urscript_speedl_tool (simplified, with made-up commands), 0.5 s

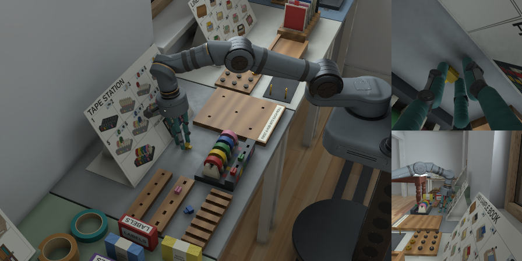R -56 1211 1287, 17 98 -10, -87 20 45, 26. Base. Camera 1232, -1 67 74, 100 1 0

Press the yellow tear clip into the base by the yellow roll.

speedl(in_tool([-0.002, -0.010, -0.049, -0.02, 0.01, -0.04]), a=5)
rq_move(255)
set_base([0.000, 0.000, 0.000])
